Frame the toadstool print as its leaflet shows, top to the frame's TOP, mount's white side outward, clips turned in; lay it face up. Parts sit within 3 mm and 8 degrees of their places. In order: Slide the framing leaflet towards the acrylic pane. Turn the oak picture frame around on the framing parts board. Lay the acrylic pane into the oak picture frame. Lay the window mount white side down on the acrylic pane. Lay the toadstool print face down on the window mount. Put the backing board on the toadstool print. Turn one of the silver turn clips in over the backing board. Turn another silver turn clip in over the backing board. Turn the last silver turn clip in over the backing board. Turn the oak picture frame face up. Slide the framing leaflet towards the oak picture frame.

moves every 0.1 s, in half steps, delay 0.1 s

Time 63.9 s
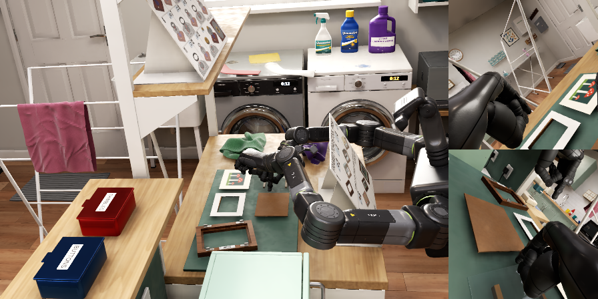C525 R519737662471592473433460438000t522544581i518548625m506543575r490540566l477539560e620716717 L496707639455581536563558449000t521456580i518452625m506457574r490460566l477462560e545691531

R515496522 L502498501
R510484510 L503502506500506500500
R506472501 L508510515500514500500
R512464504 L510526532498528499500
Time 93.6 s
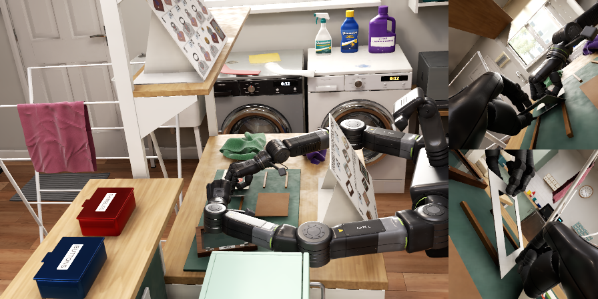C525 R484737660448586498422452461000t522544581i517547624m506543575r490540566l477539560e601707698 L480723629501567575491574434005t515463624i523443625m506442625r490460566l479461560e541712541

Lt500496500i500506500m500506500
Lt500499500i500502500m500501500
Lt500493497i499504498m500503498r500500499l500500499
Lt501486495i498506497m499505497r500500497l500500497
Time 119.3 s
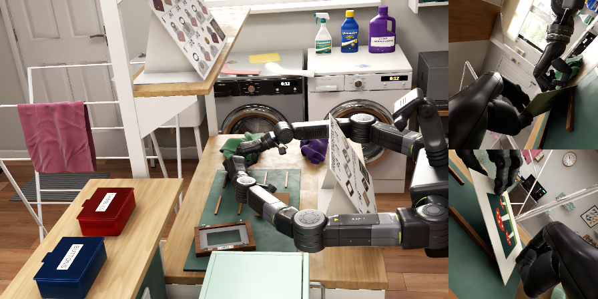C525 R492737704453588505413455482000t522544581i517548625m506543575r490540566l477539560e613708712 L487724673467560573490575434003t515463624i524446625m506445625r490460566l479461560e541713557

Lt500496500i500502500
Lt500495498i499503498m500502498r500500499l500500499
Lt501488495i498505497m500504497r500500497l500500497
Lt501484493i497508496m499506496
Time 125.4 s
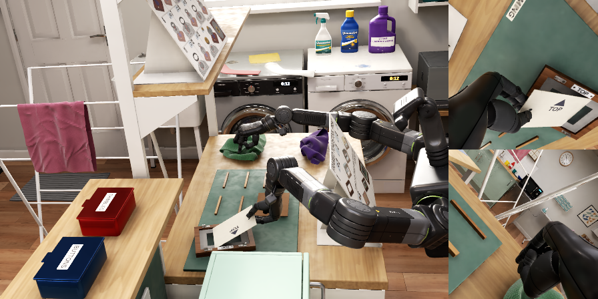C525 R494725720453588505413455482000t522544581i517548625m506543575r490540566l477539560e614705712 L500722593422550538447415503000t515460624i524448625m507448625r490457556l478458551e559677510

L511516501498500512500t500501500i499499500
L509512500499500511500
L502506501497498494500t500501500i500499500m500499500
L495502504493498476500t500504500i500496500m500496500
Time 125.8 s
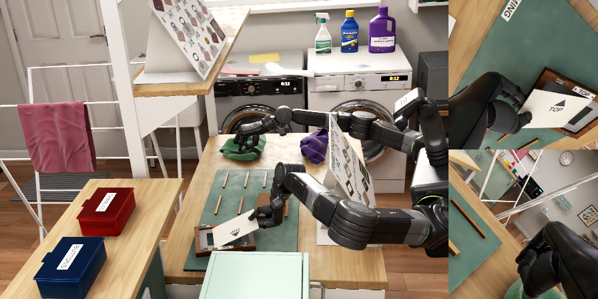C525 R494725720453588505413455482000t522544581i517548625m506543575r490540566l477539560e614705712 L501725593420547537451413504000t515461624i523446625m506447625r490457556l478458551e559677510

L494512508477502463500t500510500i500491500m500489500r500501502l500502504
L497524510464508461500t500508500m500491500r500502506l500501503
L499528511464510465500t500505500r500501504l501502506
L500526509471508473500r500501503
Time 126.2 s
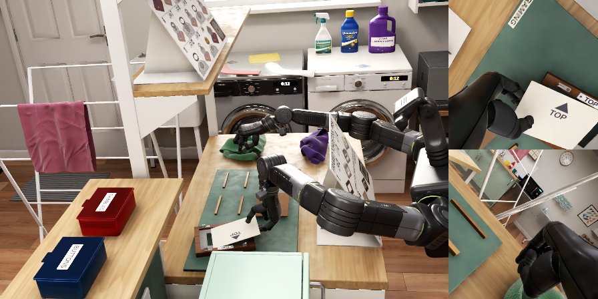C525 R494726720454588505412455482000t522544581i517548625m506543575r490540566l477539560e614705712 L500731594437573527430432523017t515470624i523438625m506437625r490459561l478460554e553675525

L501522503483504482500i501499500r500502503l500500503
L503516499492498489500r500502504l500500502
L514508499498474492500l500500502
L527500501499450493500i500499500r500500502e503488515
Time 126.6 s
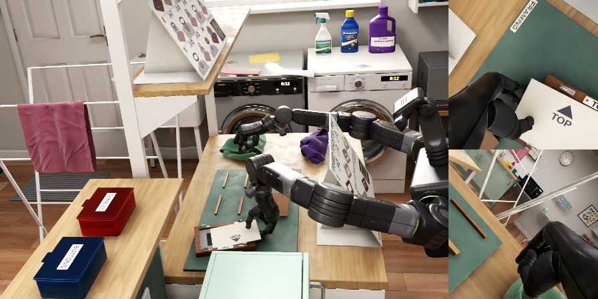C525 R494725720453588505413455482000t522544581i517548625m506543575r490540566l477539560e614705712 L501735595445581520424441528018t515470624i524437625m506437625r490461564l478460558e550676531

L535494503501438494500r500499501
L535492503499442493500m500499500r500499501l501500501
L531494501499462488500
L527498501501486485500
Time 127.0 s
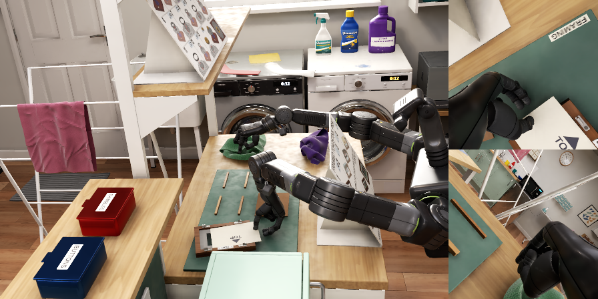C525 R494725720453588505413455482000t522544581i517548625m506543575r490540566l477539560e614705712 L507734594446584497416446495019t515470624i524436625m506436625r490460566l479460559e551674533

L521500500503498481500
L513502500503500481500
hold
L504498500500500496500
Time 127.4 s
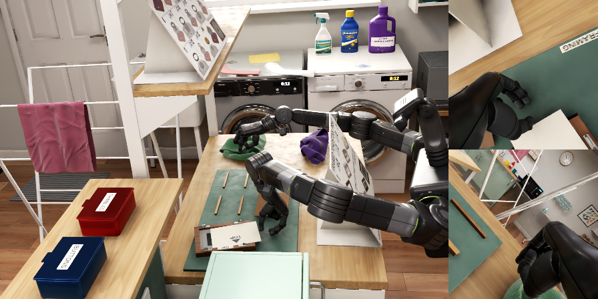C525 R494725720454588505413455482000t522544581i517548625m506543575r490540566l477539560e614705712 L511735594457590497410457491019t515470624i524436625m506436625r490460566l479460559e550675534

hold
L503498499
hold
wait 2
L501500498
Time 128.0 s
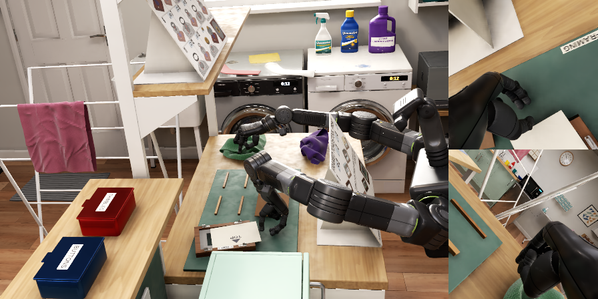C525 R494725720453588505413455482000t522544581i517548625m506543575r490540566l477539560e614705712 L511735594458591496410458492019t515470624i524436625m506436625r490460566l479460559e550675534

hold
hold
hold
L498496499
L496494500
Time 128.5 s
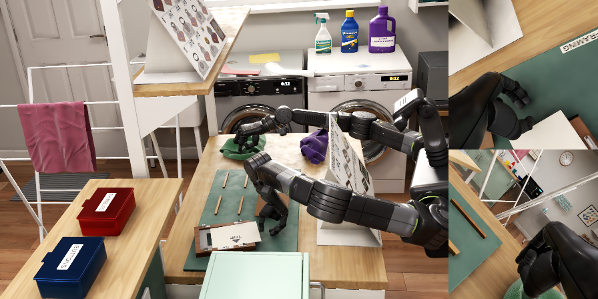C525 R494725720453588505413455482000t522544581i517548625m506543575r490540566l477539560e614705712 L511735594458591496410458492019t515470624i524436625m506436625r490460566l479460559e550676534

L487494500
L477496497
L471498496
L472498497
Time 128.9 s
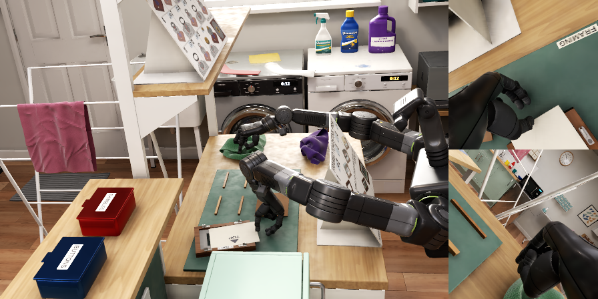C525 R494725720453588505413455482000t522544581i517548625m506543575r490540566l477539560e614705712 L507735594458591496410458492019t515470624i524436625m506436625r490460566l479460559e550676535

L483498498
hold
hold
hold
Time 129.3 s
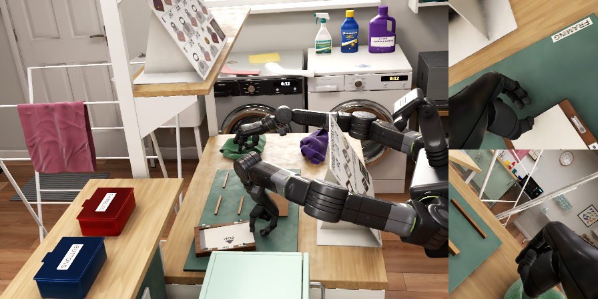C525 R494725720453588505413455482000t522544581i517548625m506543575r490540566l477539560e614705712 L504735594458591496410458492019t515470624i524436625m506436625r490460566l479460559e549677537

hold
L512496499
L518496500
L518498500
hold
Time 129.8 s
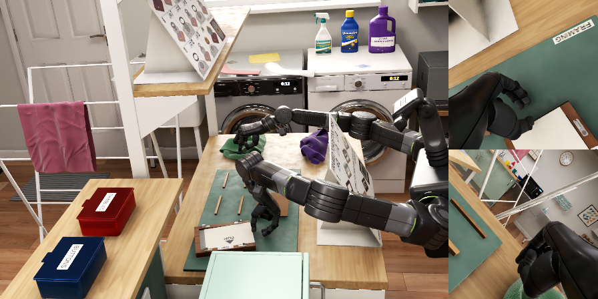C525 R494725720453588505413455482000t522544581i517548625m506543575r490540566l477539560e614705712 L506735594458591496410458492019t515470624i524436625m506436625r490460566l479460559e549677536

L498500499
L492500498
L489498499
L490498497
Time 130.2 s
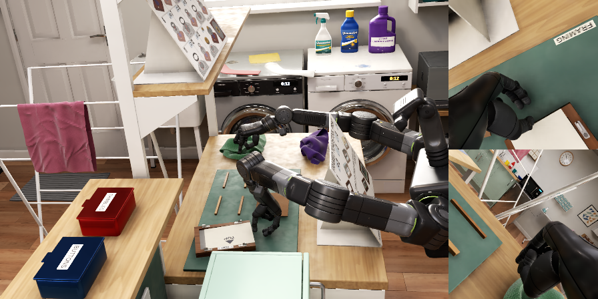C525 R494725720453588505413455482000t522544581i517548625m506543575r490540566l477539560e614705712 L506735594458591496410458492019t515470624i524436625m506436625r490460566l479460559e549677537

L494498499
hold
hold
L503498499
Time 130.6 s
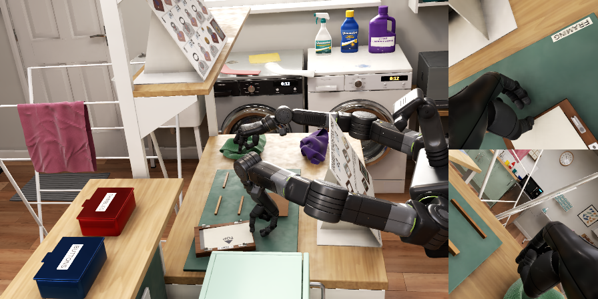C525 R494725720453588505413455482000t522544581i517548625m506543575r490540566l477539560e614705712 L504735594458591496410458492019t515470624i524436625m506436625r490460566l479460559e549677537

Lt500500501
L503496499500500496500
L504492500501500485500
L506492501501500485500
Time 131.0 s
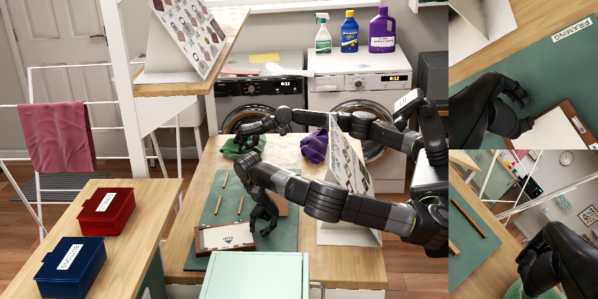C525 R494725720453588505413455482000t522544581i517548625m506543575r490540566l477539560e614705712 L504735594460592496409460492019t515470625i524436625m506436625r490460566l479460559e548678539

L506496501500500491500
L504500497
L501500498t500500499
L496498498
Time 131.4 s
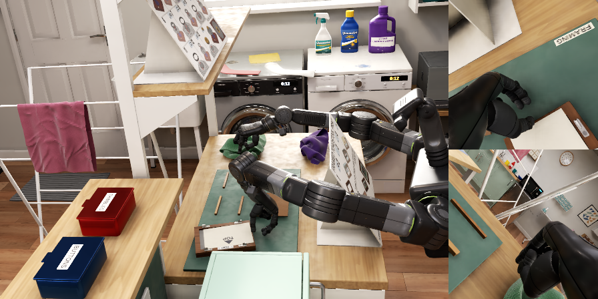C525 R494725720453588505413455482000t522544581i517548625m506543575r490540566l477539560e614705712 L505735594466594497406466492019t515470625i524436625m506436625r490460566l479460559e548679540

L496498498
L494498499
L492498498
L488498498
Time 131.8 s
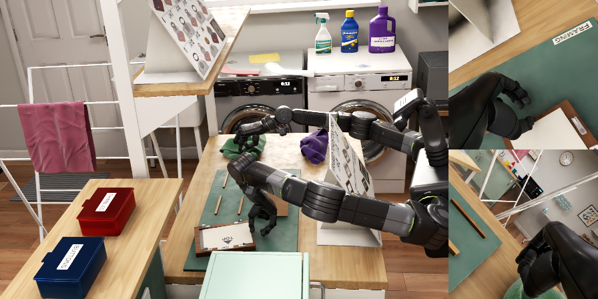C525 R494725720453588505413455482000t522544581i517548625m506543575r490540566l477539560e614705712 L504735594466594497406466492019t515470624i524436625m506436625r490460566l479460559e547679540

L486498497
L491494500
L501488498
L505486498
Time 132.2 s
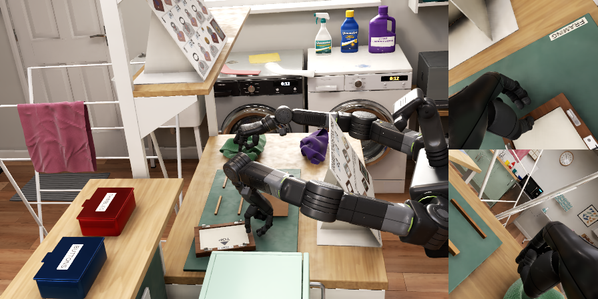C525 R494725720454588505413455482000t522544581i517548625m506543575r490540566l477539560e614705712 L501734594466594497406466492019t515470624i524436625m506436625r490460566l479460559e547680542

hold
hold
hold
R507498488498498499500 L503488499502502501500
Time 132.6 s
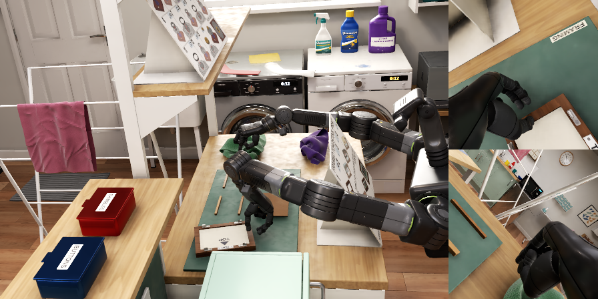C525 R494725720453588505413455482000t522544581i517548625m506543575r490540566l477539560e614705712 L501733594466594497406466492019t515470624i524436625m506436625r490460566l479460559e547679542

R512496473496496500500 L504476500504506502500t500501500
R523494453493492501500 L510464503506520506500e506482501
R530492435488490501500 L515460506509536509500t500502500i500499500m500499500e511478492
R534492423485488499500 L522460510514552512500
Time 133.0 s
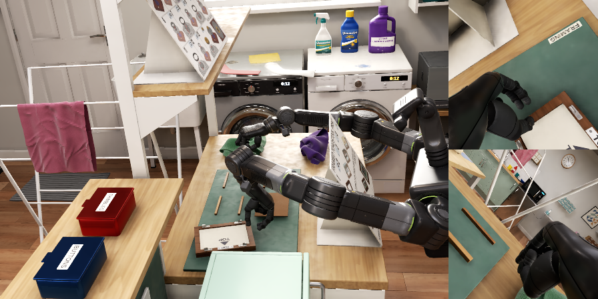C525 R497725713453588500413454480000t522544581i517548625m506543575r490540566l477539560e616705714 L502728594463593503407463500020t515471624i524436625m506436625r490460566l479460559e548677541

R534494419485486499500 L524466511519564515500i500498500m500498500
R535496417485486499500 L523470512521570516500
R535498417485486499500 L520470513520570518500t500501500i500498500m500498500
R535498417485486499500e513506509 L519474515518568517500
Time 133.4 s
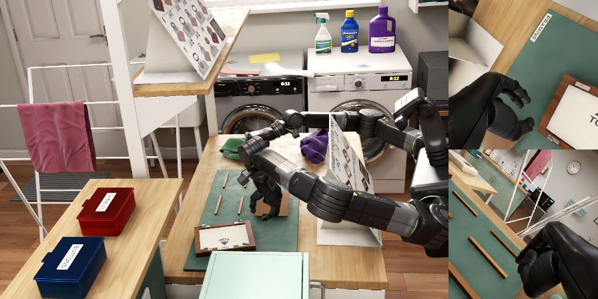C525 R504724695455588486415452477000t522544581i517548625m506543575r490540566l477539560e622706718 L506721598462586533420451535023t515472624i524434625m506434625r490460566l479460559e551674534

R536500420485486499500e510506507 L518476514518570517500t500502500
R536502420485486499500e508508506 L515482515519570515500
R534504419484486500500e504512505 L513486518521570516500i500499500m500499500e500510479
R535506417484484500500e504514502 L509492521521570516500
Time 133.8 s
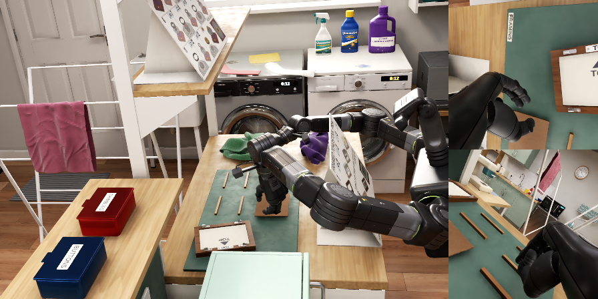C525 R511725677457586472417450474000t522544581i517548625m506543575r490540566l477539560e625707720 L510716603477576561452437560026t515474624i524433625m506433625r490460566l479460559e552676527

R534506420485486499500 L508494523520570518500
R532512427487488500500 L506504523518566517500
R528520435489488499500 L505512525518560514500
R520524454491492500500 L505520525512546511500
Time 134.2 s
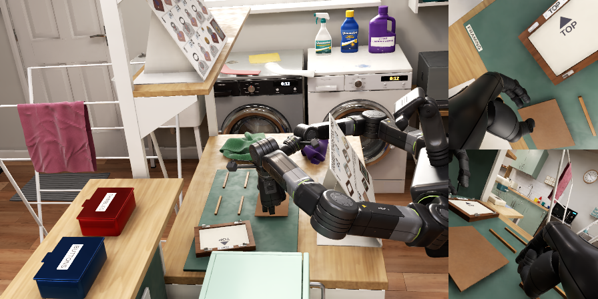C525 R518728659461582459420447471000t522544581i517548625m506543575r490540566l477539560e626710721 L512717609506563577495423564027t515474624i524432625m506432625r490460566l479460559e550681524

R515526467493494501500 L505528525509534509500
R511520483496496500500 L506528519506518506500
R506512492 L505522512504508502500
L504510505
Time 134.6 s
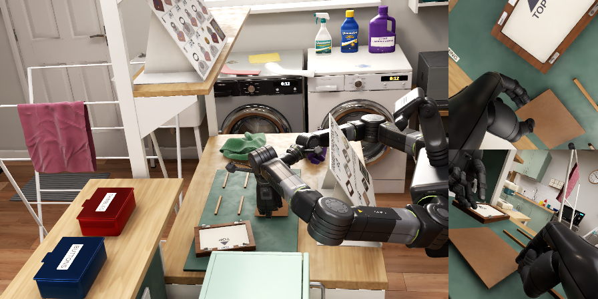C525 R520733655462581455421447471000t522544581i517548625m506543575r490540566l477539560e626713721 L513722613517560578509420560027t515474624i524432625m506432625r490460566l479460559e549685524

hold
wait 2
L500498500
hold
R502498501
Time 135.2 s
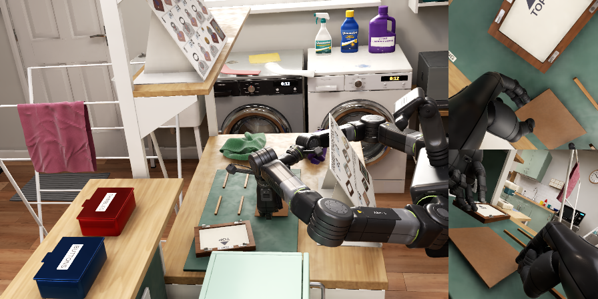C525 R520733655462581455421447471000t522544581i517548625m506543575r490540566l477539560e626714721 L513723613517560578509420559027t515474624i524432625m506432625r490460566l479460559e549685525

hold
hold
hold
R503502499
R503504499
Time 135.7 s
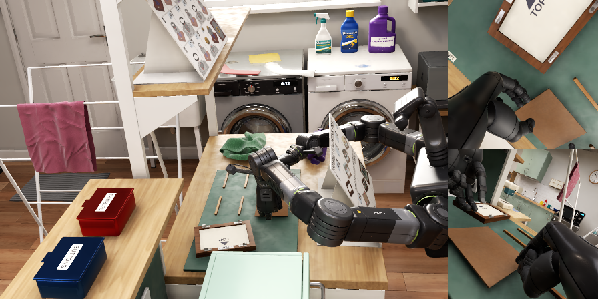C525 R520733655462581455421447471000t522544581i517548625m506543575r490540566l477539560e626714721 L513723613517560578509420560027t515474624i524432625m506432625r490460566l479460559e549685525

R503508499
R503510499
R503512499
R502510501
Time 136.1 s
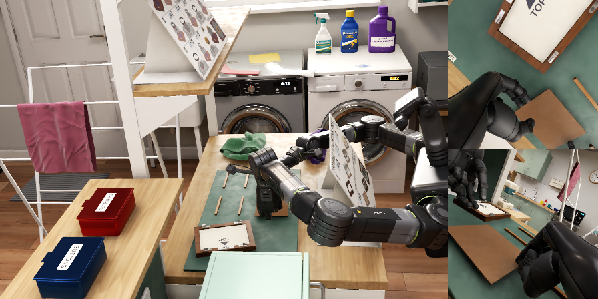C525 R520735655462581455421447471000t522544581i517548625m506543575r490540566l477539560e626715721 L513723613517560578509420560027t515474624i524432625m506432625r490460566l479460559e549685525

R502508501
R503508499
R503506499
hold
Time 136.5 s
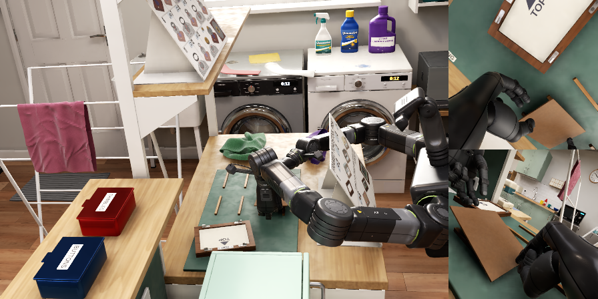C525 R520737655462581455421447471000t522544581i517548625m506543575r490540566l477539560e626716721 L513723613517560578509420560027t515474624i524432625m506432625r490460566l479460559e549685525

hold
L503492511
L507488522t500498500i500503500m500503500
L509492534i500501500m500501500
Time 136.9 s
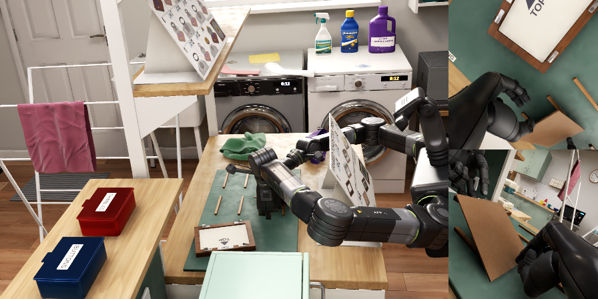C525 R520737655462581455421446471000t522544581i517548625m506543575r490540566l477539560e626716721 L514722615517560578509420560027t515474624i524432625m506432625r490460566l479460559e548684526

L507502542t501493499i499504499m500503499r500500498l500500498
L507508538t500497500i500504500m500504500r500500501l500501500
Ri500499500 L505508528t500493500i500504500m500505500r500500501
L504504514t500499501i500503501
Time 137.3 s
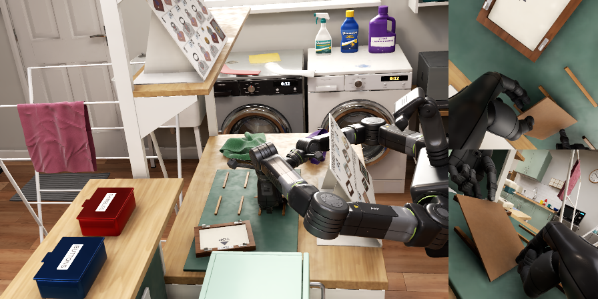C525 R520737655462581455421446471000t522544581i517548625m506543575r490540566l477539560e626716721 L515723622517560578509420560019t515469624i523436625m506435625r490460565l479461558e547684531

Lt500498500i500504500m500505500
Lt500497500i500505500m500505500
Lt500496500i500506500m500505500
Li500505500m500505500
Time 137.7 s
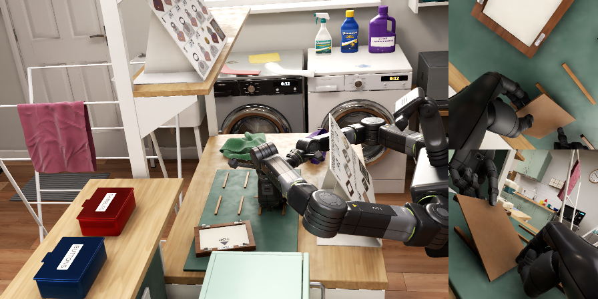C525 R520737655462581455421446471000t522544581i517548625m506543575r490540566l477539560e626716721 L515724623517560578509420560009t515466624i524441625m506442625r490460566l479461559e547684533

Lt500497500i500506500m500505500
Lt500496500i500506500m500505500
Lm500504500
Lt500498499i499503499m500501499
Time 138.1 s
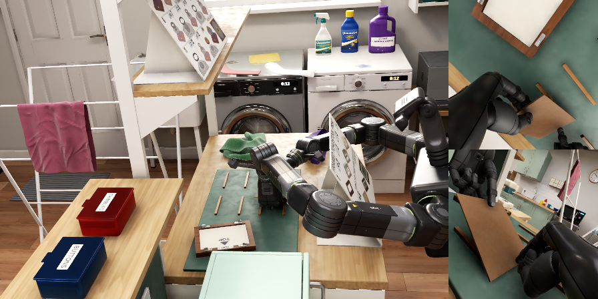C525 R520737655462581455421446471000t522544581i517548625m506543575r490540566l477539560e626716721 L515724623517560578509420560001t515463625i524447626m507447626r490460566l479461559e547684533

Ri500498499 Lt501492497i498505498m499504498r500500498l500499499
Lt501485494i498507496m499506496r500500497l501500497
Lt502483494i498508496m499507496
Ri500497499 Li498509496m500508496r500500497l501500497
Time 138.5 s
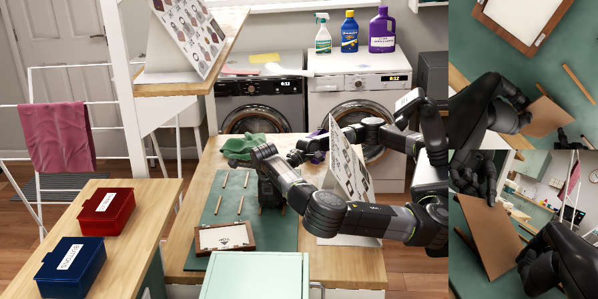C525 R520737655462581455421446471000t522544581i517548624m506543575r490540566l477539560e626716721 L515724623517560578509420560000t515462624i523448626m506448625r490460565l479461558e547684533

Ri500498500 Lr500500497l500500497
Lr500500497
Lr500500497l500500498
Ri500499500 Lm498508496r500500497l500499498
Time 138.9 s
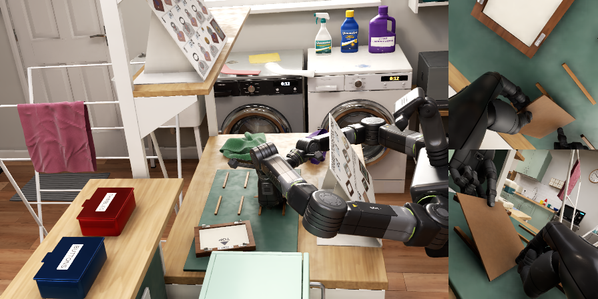C525 R520737655462581455421447471000t522544581i517547624m506543575r490540566l477539560e626716721 L515724623517560578509420560000t516461624i524448625m507448625r491460561l479461554e547684533

R503496499i500501500 L502494501
R504488505 L502484505
R505472521e506490506 L502468505500492500500r499499498l500499498e505480512
R507454542 L497450501500480500500e511468508
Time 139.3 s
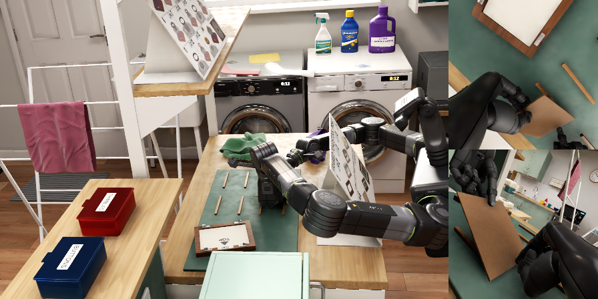C525 R520737656463581455421447471000t522544581i517547624m506543575r490540566l477539560e626716721 L515723624517560578509420560000t515461624i524448625m506448625r491460558l479460553e547684533

R509448555 L491440486500460500500
R511456556 L485442469500442500500r500498499l500499499
R508468545 L480454457500428500500
R505482525 L476468451500422500500
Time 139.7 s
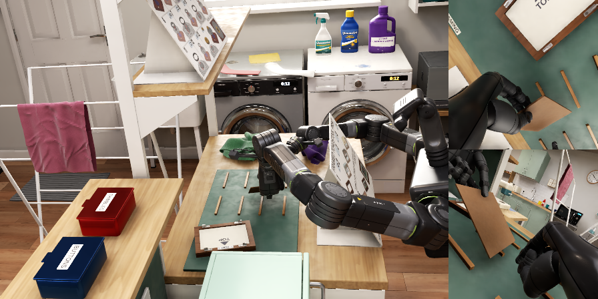C525 R521728666462581455421447471000t522544581i517547624m506543575r490540566l477539560e630714723 L512712622495560580493420560000t515461624i524448625m506448625r490459557l478459551e550677532

R502492513 L475482450500422500500
L474488452500422500500
L475492453500420500500e515478492
L480496453500422500500e514476499
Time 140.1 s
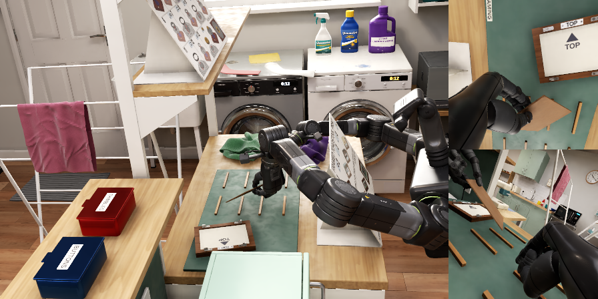C525 R522725670462581455421447471000t522544581i517547624m506543575r490540566l477539560e631715724 L504707611453560565462420547000t515461624i524448625m506448625r490458556l478458551e554672527

L481498451500422500500e512478504
L483502452500420500500e509482509
R501498498 L483506455499426502500e505486512
L489508462499436502500e502492513
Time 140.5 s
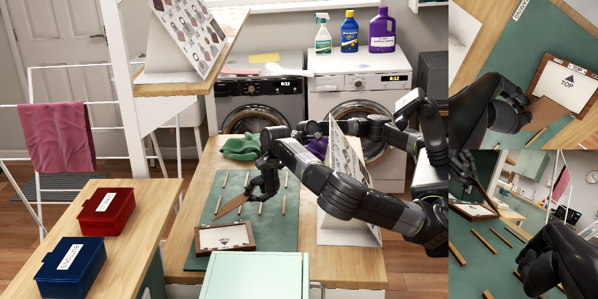C525 R522725670462581455421447471000t522544581i517547624m506543575r490540566l477539560e631715724 L498708598424560524441420514000t515461624i524448625m506448625r490458556l478458551e557667528

L494506469502452501500e502494510
L498504478502468501500
L499498488500482500500
hold
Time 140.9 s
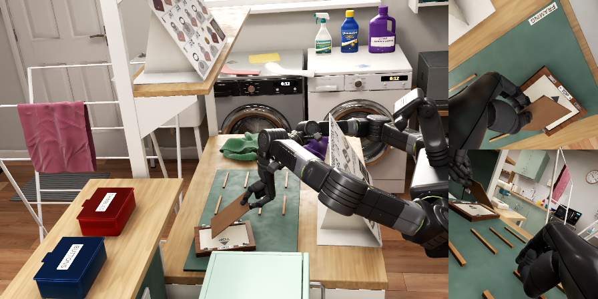C525 R522725670462581455421447471000t522544581i517547624m506543575r490540566l477539560e631715724 L496709592420560500440420496000t515461624i524448625m506448625r490458556l478458551e557666529

Lt501484494m500507497r500499499
hold
hold
hold
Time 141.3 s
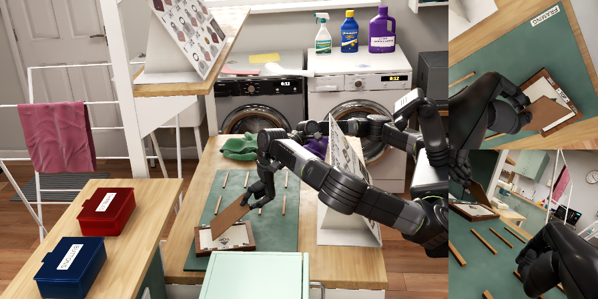C525 R522725670462581455421447471000t522544581i517547624m506543575r490540566l477539560e631715724 L496709591420560498440420495000t515461624i524448625m506448625r490457556l478458550e557666529

hold
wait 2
L506510501504500505500
L511524501509498509500
L512530499510498510500
